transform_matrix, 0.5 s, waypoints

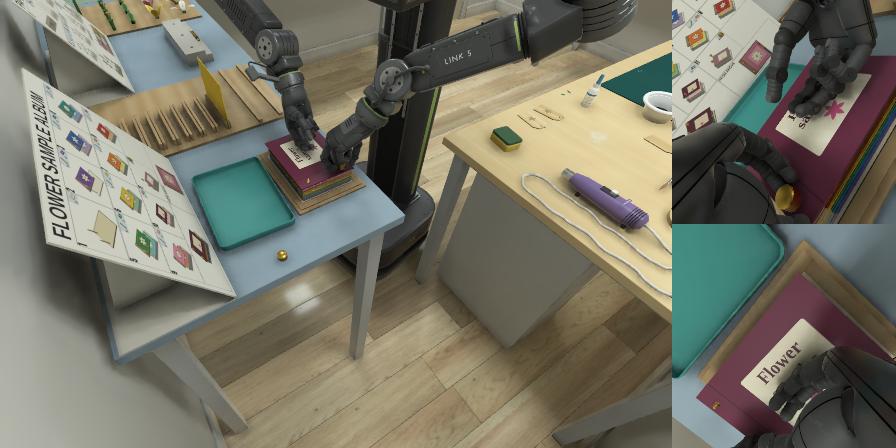R 447 167 886, 22 95 -22, -5 -21 -98, 18, tips 13 24 105, 20 55 105, 6 55 105, -8 34 56, -18 33 50. L 419 244 859, -3 2 -100, -86 50 3, 26, tips 12 -21 104, 19 -59 105, 5 -60 105, -8 -34 52, -18 -34 46. Base. Camera 836 664 1368, -44 -46 -77, -73 68 1
right matrix: 0.974 -0.046 0.223 0.447 -0.228 -0.214 0.950 0.167 0.004 -0.976 -0.219 0.886; gripper: 0.018; thumb: 0.013 0.024 0.105; index: 0.020 0.055 0.105; middle: 0.006 0.055 0.105; ring: -0.008 0.034 0.056; little: -0.018 0.033 0.050
left matrix: -0.502 -0.865 -0.025 0.419 -0.865 0.501 0.018 0.244 -0.003 0.031 -1.000 0.859; gripper: 0.026; thumb: 0.012 -0.021 0.104; index: 0.019 -0.059 0.105; middle: 0.005 -0.060 0.105; ring: -0.008 -0.034 0.052; little: -0.018 -0.034 0.046
base: 0.000 0.000 0.000

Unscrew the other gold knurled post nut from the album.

right matrix: 0.973 -0.050 0.225 0.448 -0.230 -0.208 0.951 0.166 0.000 -0.977 -0.214 0.881; gripper: 0.023; index: 0.020 0.054 0.106; middle: 0.006 0.065 0.106; ring: -0.008 0.034 0.055; little: -0.018 0.033 0.049
left matrix: -0.969 -0.247 -0.001 0.426 -0.247 0.969 0.002 0.245 0.001 0.002 -1.000 0.859; gripper: 0.028; index: 0.020 -0.060 0.105; middle: 0.005 -0.059 0.105; ring: -0.008 -0.034 0.055; little: -0.018 -0.033 0.049
